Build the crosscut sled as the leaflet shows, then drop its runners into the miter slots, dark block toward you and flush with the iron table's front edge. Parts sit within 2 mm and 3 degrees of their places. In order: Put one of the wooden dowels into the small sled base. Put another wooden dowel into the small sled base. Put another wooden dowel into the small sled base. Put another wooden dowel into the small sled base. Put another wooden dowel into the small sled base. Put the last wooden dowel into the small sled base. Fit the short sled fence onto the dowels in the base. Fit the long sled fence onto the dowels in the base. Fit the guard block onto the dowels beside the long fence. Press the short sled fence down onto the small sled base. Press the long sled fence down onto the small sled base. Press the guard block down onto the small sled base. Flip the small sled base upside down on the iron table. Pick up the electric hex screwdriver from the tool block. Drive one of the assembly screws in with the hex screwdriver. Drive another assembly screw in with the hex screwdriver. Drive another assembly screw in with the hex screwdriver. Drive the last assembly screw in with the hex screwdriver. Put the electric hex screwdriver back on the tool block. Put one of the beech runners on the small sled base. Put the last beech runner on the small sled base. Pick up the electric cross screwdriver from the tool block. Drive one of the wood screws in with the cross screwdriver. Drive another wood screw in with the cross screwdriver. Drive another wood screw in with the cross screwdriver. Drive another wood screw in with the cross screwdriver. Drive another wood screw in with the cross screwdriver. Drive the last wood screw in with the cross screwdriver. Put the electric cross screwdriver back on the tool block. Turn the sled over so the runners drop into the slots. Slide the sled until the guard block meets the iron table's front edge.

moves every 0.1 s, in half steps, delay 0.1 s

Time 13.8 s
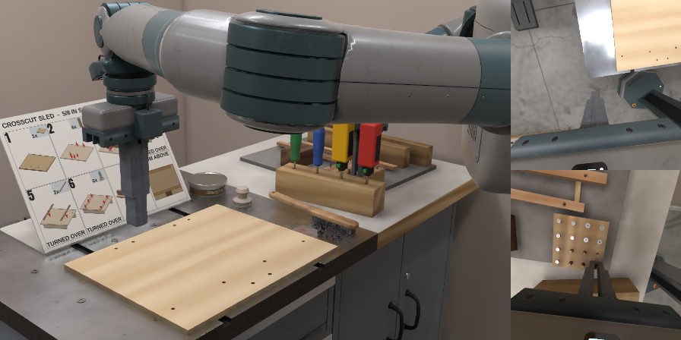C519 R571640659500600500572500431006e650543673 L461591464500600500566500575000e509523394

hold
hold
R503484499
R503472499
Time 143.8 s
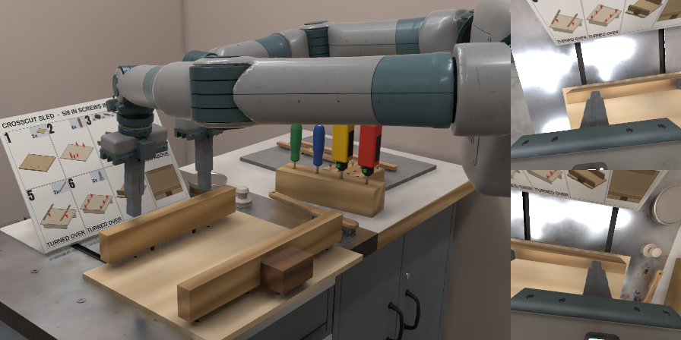C519 R475627595500600500566500576000e542553648 L442627557493599507566500575000e493547481

hold
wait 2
R503498495
R502496492
hold
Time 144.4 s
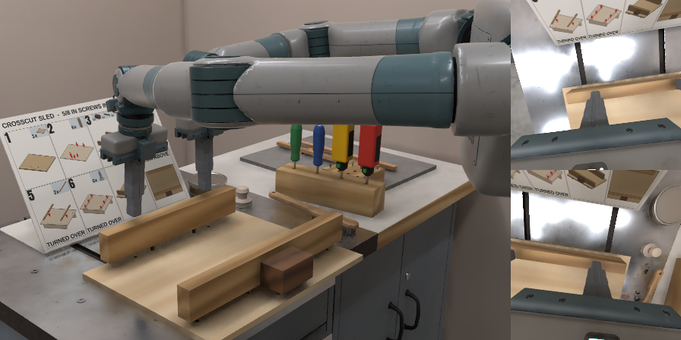C519 R475627595500600500566500575000e542553648 L442627557493599507566500575000e493547481

hold
hold
R504510497 L504510497
R504522497 L504522497
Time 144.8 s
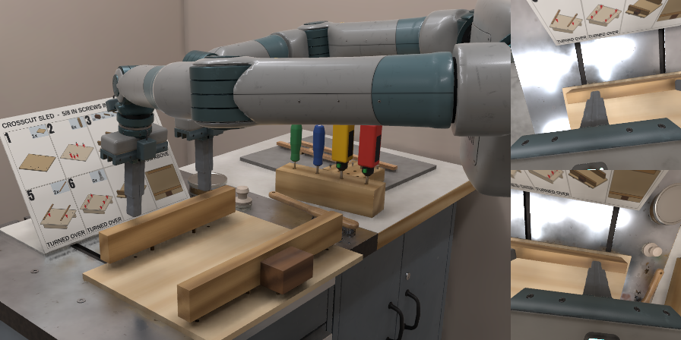C519 R475627594500600500566500576000e542553647 L442627557493599507566500575000e493547481

R504530497 L504530496
R503526499 L504526497
R501522498 L502522496
R504526497 L504526497
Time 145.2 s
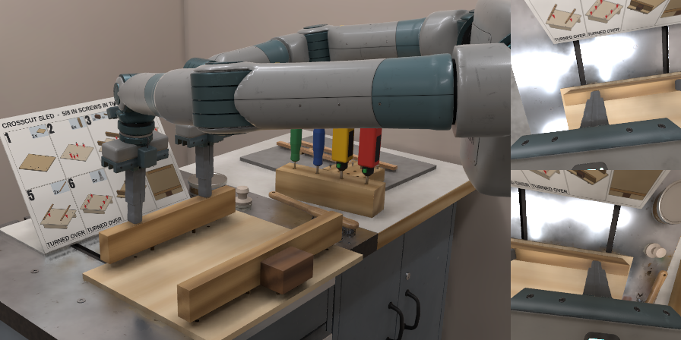C519 R475631594500600500566500575000e542555647 L442630557492599507566500575000e494549481

R501532498 L502532496
R501536498 L502536496
R501540498 L502540496
R501544498 L502546496
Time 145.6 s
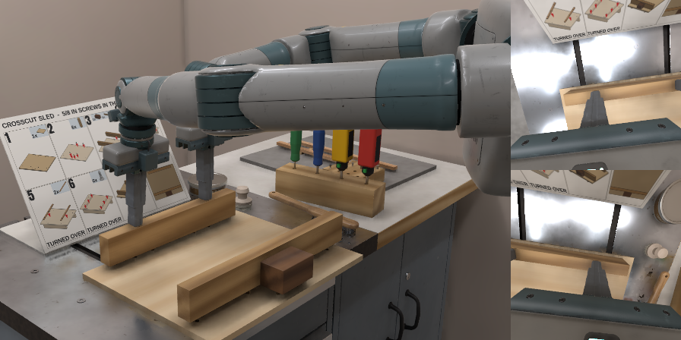C519 R476633594499600500566500575000e542556647 L442632557492599507566500575000e494550482

R501548498 L501550498
R501552498 L501554498
R501554498 L501556498
R501556498 L501556498
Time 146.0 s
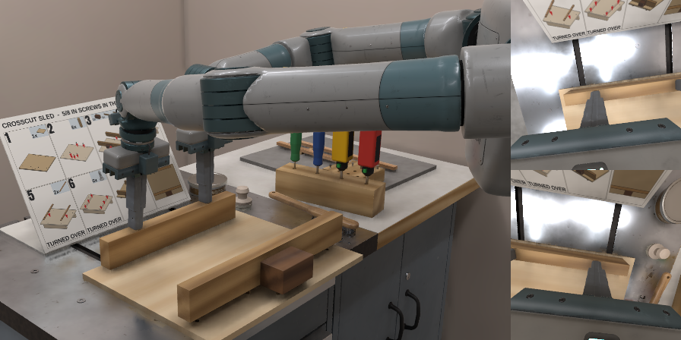C519 R476634594499600500566500575000e541557646 L442634557492599507566500575000e495552484

L501554498
hold
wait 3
R501512498 L501512498
R507478495 L507480495
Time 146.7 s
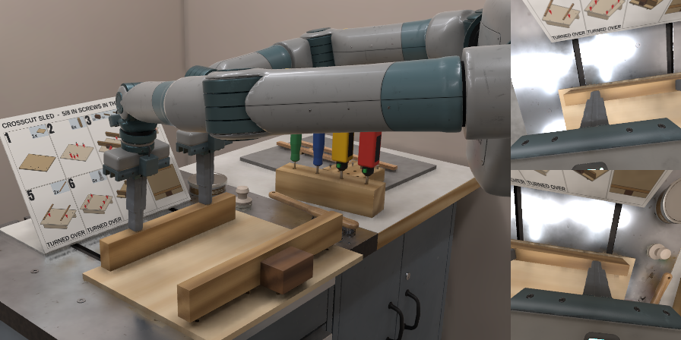C519 R476635594499600500566500575000e541558646 L442634557492599507566500575000e495553485

R533468470 L533470470499500497500
R566464439 L566466439498500499500
R600468414e507490508 L600466412498500499500
R610476405 L614476403497500496500
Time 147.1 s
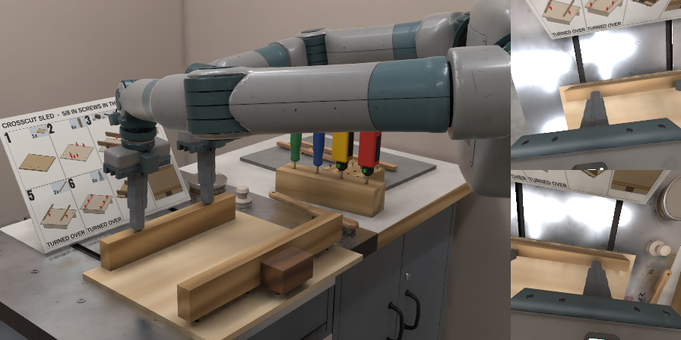C519 R479632591501600500566500575000e542556647 L445632554493600506566500575000e492549475

R609484407 L611484404496500494500
R604492409 L606492405496500491500
R604494409 L603492406494500490500e499484408
R605492407 L607492404494500490500e503482410
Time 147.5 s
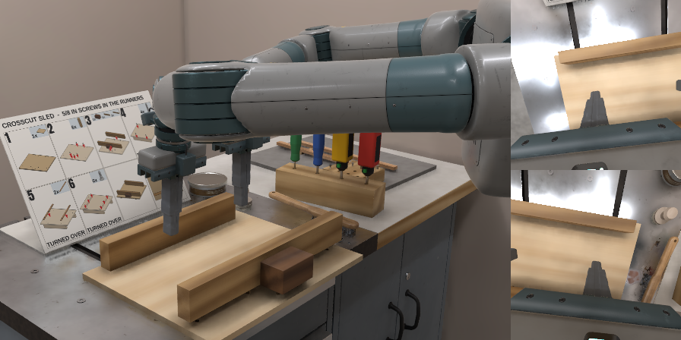C519 R498628575499600500566501576000e542556647 L465629538494600505566500575000e490544454

R607490404 L609490403493500492500
R608492406e458514450 L609492403
R596494416 L597492414496500496500
R580496430 L582496427
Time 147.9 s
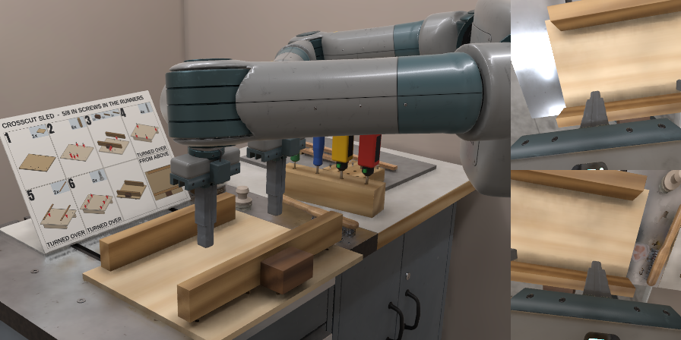C519 R516627559499600500566501575000e537559641 L483627522498600502566500575000e491541438

R552498455 L554498451
R527500478 L529500474497498496500
hold
hold
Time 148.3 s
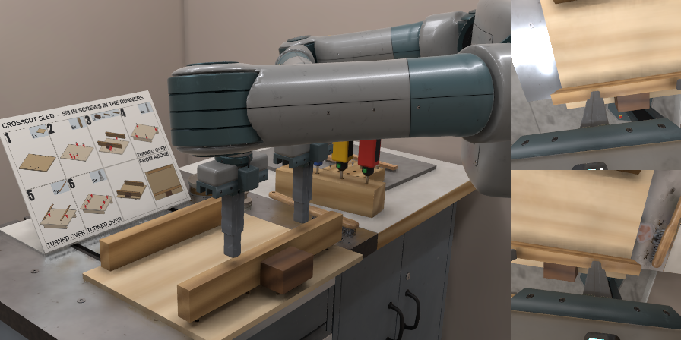C519 R526626550499600500566500575000e532560634 L493627512499600501566500575000e492540429

hold
hold
hold
hold
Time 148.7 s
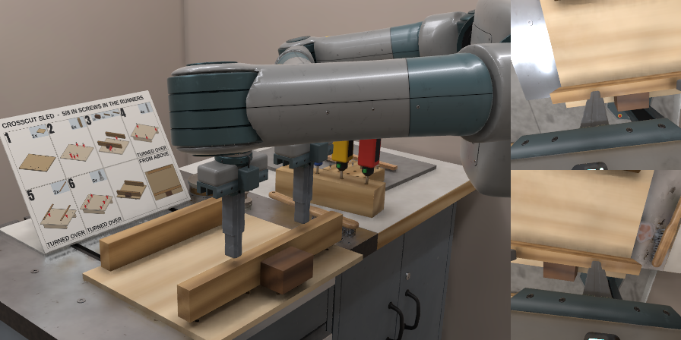C519 R526627550500600500566500575000e532560634 L493627512500600500565500576000e492540429

R503500499
R502502501
hold
hold
hold
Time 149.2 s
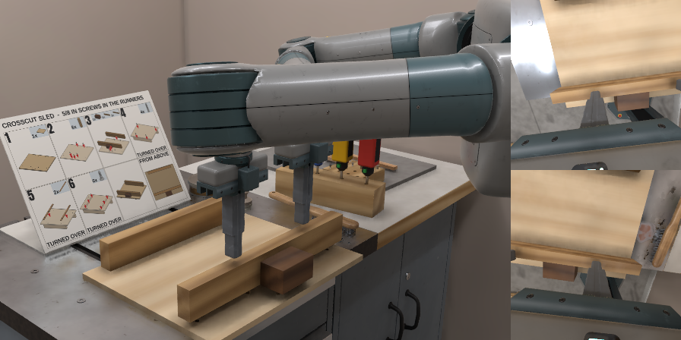C519 R526627550500600500566500576000e532561634 L493627512500600500565500576000e492540429

R503512499 L502512501
R503524499 L502524501
R503530499 L502530501
R502526501 L501526498
R502524501 L501524498
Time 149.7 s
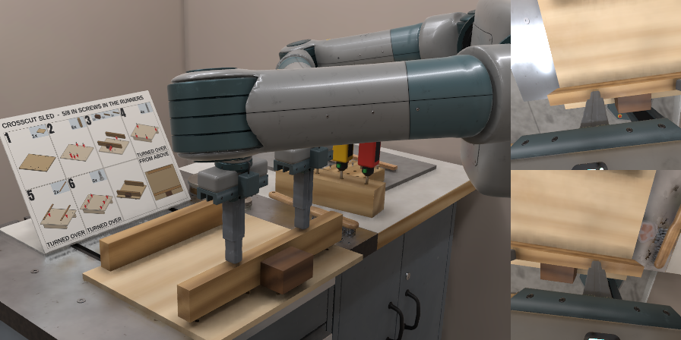C519 R526630550500600500566500576000e532563634 L493630512500600500565500576000e492543430

R503526499 L503526499
R502532501 L503532499
R502534501 L501536498
R502538501 L501540498
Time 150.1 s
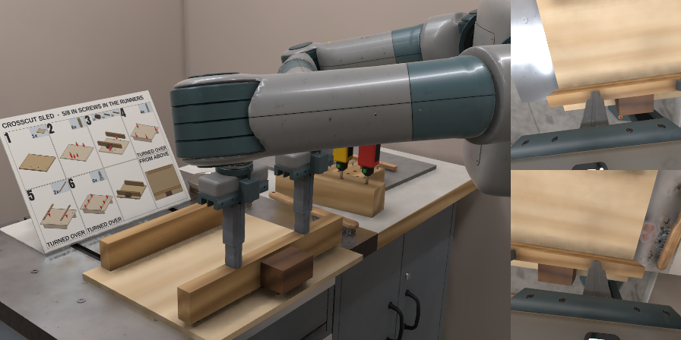C519 R526632550499600500565500576000e533565634 L493632512499600500565501576000e492544430

R502542501 L501544498
R502544501 L501544498
R502544501 L501544498
R502542501 L501542498
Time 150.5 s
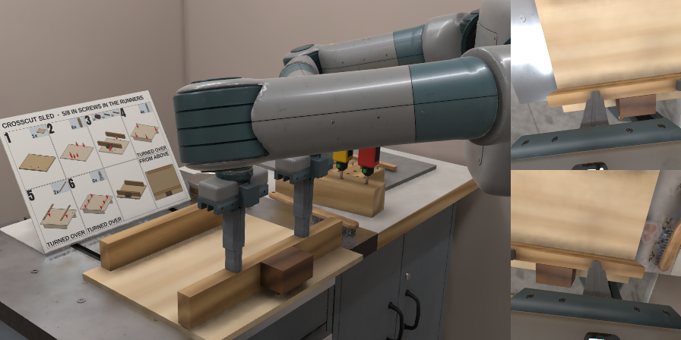C519 R526634550499600500565501576000e533566634 L493634512499600500565501576000e492546430

hold
hold
hold
hold
R502500501e496494498 L503500499e503492499
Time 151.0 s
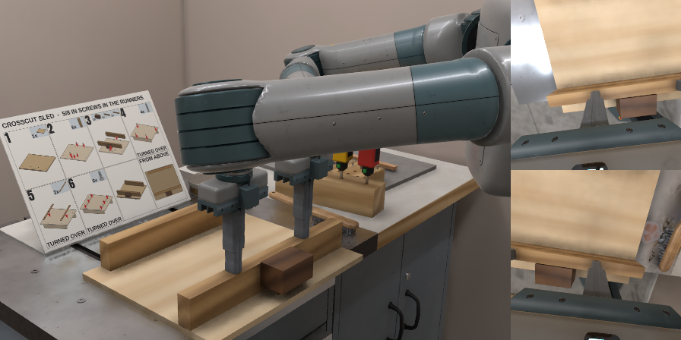C519 R526635550500600500565500576000e534567634 L493635512499600500565500576000e492547430

R501466494497502501500e493474501 L506466501502500496500e499472493
R492454462483502516500 L528456507513502488500
R485450423466500532500 L552452517523500480500
R485474396453500544500 L572470521531500473500
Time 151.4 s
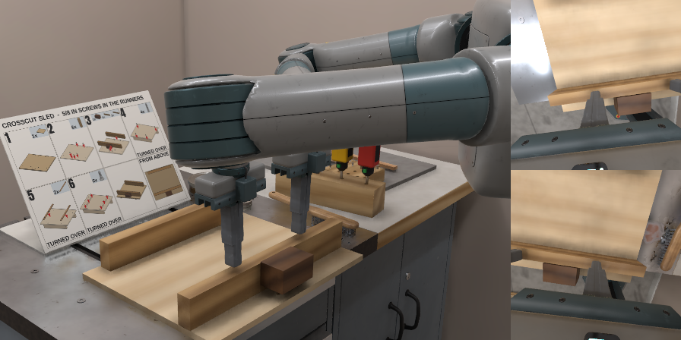C519 R524631547496600495566507575000e533564634 L494631513504600504566495575000e492544429

R483494395452500543500 L573482523535500471500
R485504428464500531500e529556508 L568496525535500471500
L565508526532500471500
L548510520524500479500
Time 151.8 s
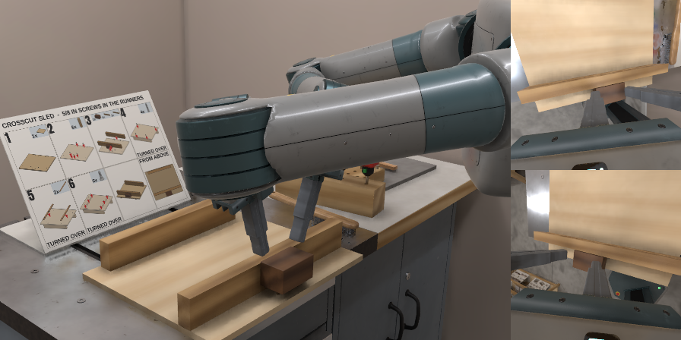C519 R522629531474592471561539569000e537573635 L507628517520595523563469572000e496549419

R501500498
hold
L506500501
hold
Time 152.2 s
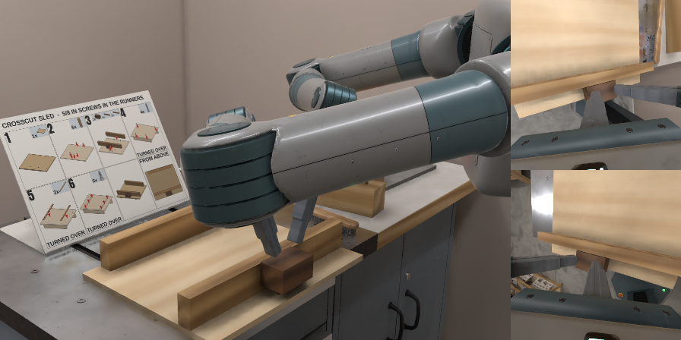C519 R522629531473591470560540569000e537574635 L511629519527591531560459569000e498555415

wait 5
L502500501
hold
hold
R503512499 L502514501
R503524499 L504526502
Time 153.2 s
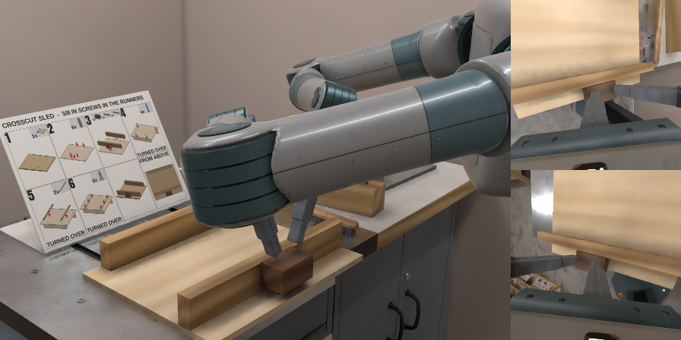C519 R521629531473591470560541569000e537574635 L512629519527591531560459569000e498555415

R503532499 L504532500
R502528501 L503526499
R502524501 L503524499
R502526501 L503528499
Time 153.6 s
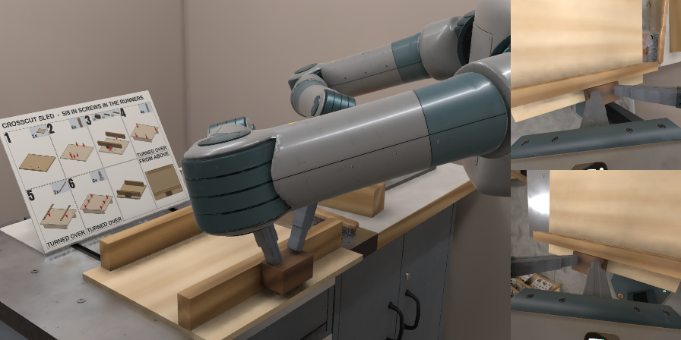C519 R521633531473591469560541569000e539577635 L512633520527591531560459569000e498557415

R502534501 L501534498
R502536501 L501538498
R502540501 L503542499
R502544501 L503544499
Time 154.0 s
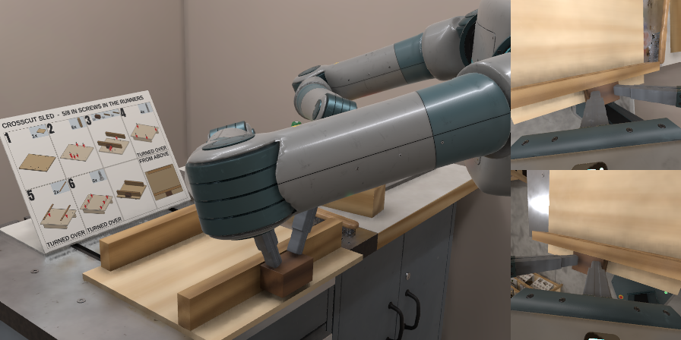C519 R521635531472591469560542569000e540579636 L512635520527591531560459568000e498559415

R502546501e508520497 L503546499
R502546501e506518496 L503546499
hold
hold
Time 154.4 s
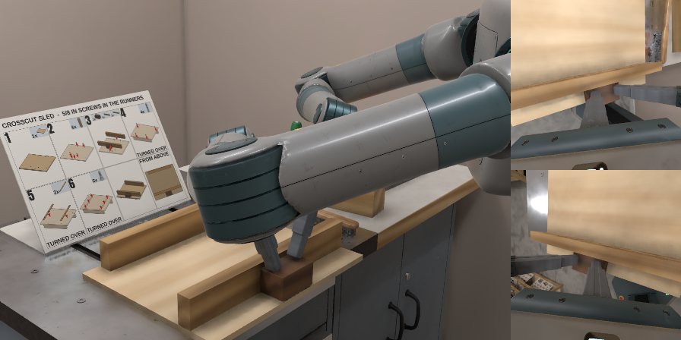C519 R522636531471590468559543568000e541580636 L512636520527591532560459568000e499560415

L503540499
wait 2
R503504499 L503506499e497494501
R505476503506500492540 L500476496495500502540e493476505
R520470519519500480540 L491470487486500511540e487456513
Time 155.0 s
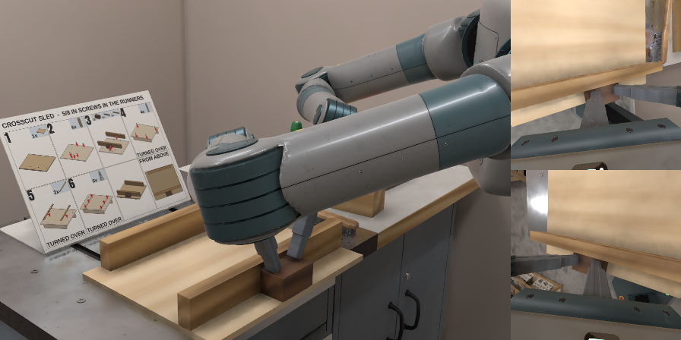C519 R522637531472591469559542568000e541580636 L512637520527591531560459568000e499560416

R537470539535500471540 L481470475476500521540e481444529
R555482550548500459531 L478484464470500529540e479440537
R556490553550500458500 L473494460466500532540e479448546
R538492539536500469500 L469496460466500532516
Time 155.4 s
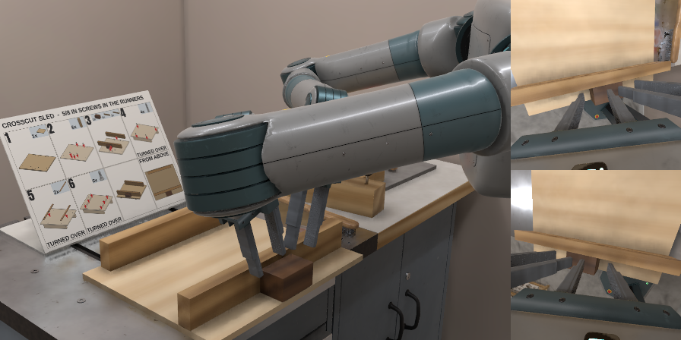C519 R526633536486598484564521573062e533572631 L509633516518596520563473572068e496552419

R519496521520500483500 L467496463467500530500
L477496475477500520500
hold
hold
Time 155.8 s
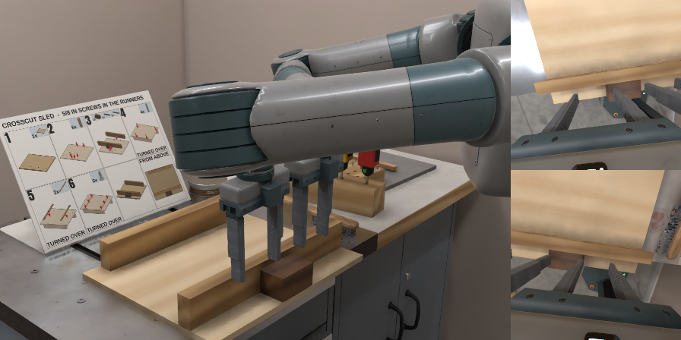C519 R530632541500600500566500575062e528567625 L503632510501600502566498575084e493545427

R503500499 L503500499497500501500
hold
hold
hold
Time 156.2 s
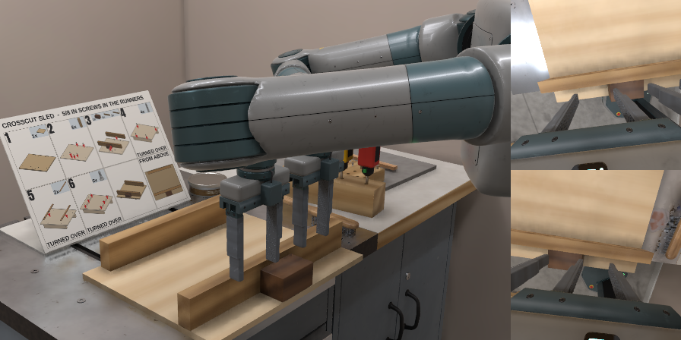C519 R530632541500600500566500575062e528567625 L503632509500600500566500575084e493544428

hold
R503496499 L503496499
R503484499e499484502 L503486499e501488498
R503468499e499468502 L501468498e501470498
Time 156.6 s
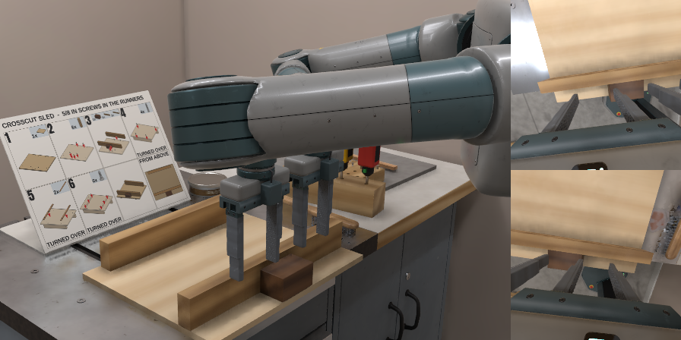C519 R530632541500600500566500575062e528567625 L503632509500600500566500575084e493544428

R503450499e499452502 L501450498e501454498
R503440499e499446502 L503440499e501446498
R503440499e499446502 L504442500e501448498
R502446501e501450503 L504446502e500452500
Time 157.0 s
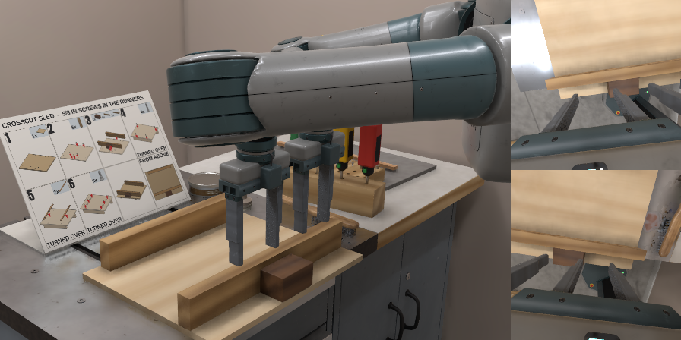C519 R530624541500600500566500575062e527560625 L503624509500600500566500575084e493537428

R502452501e502454501 L502452501e500456500
R502454501e502454501 L502452501e500456500
R503454499e502454501 L503454499e500456500
R503450499e502452501 L503450499e500452500
